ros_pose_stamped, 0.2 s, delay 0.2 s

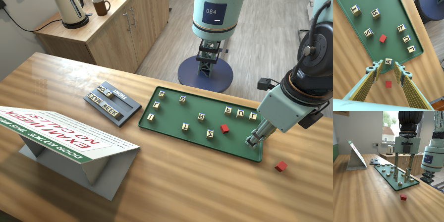R 862 286 65, 0 0 -100, -80 59 0, 44. Camera 1179 107 592, -51 -23 -83, -33 94 -5
pose: {position: {x: 0.8621, y: 0.2861, z: 0.0650}, orientation: {x: 0.451, y: -0.893, z: 0.000, w: 0.001}}
gripper: {position: 0.0440}

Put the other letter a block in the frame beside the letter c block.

pose: {position: {x: 0.8615, y: 0.2854, z: 0.0477}, orientation: {x: 0.450, y: -0.893, z: 0.000, w: 0.001}}
